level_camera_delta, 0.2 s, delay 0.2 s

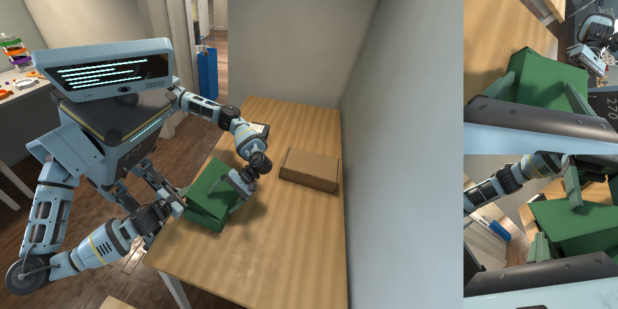R -159 661 534, 55 20 81, 74 32 -59, 0. L -36 678 488, -70 60 -38, -71 -62 34, 101. Base. Camera 780, 0 67 74, 100 -1 0

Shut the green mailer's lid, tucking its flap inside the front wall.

R492520503499501500501 L493512502494501487499 B500500500
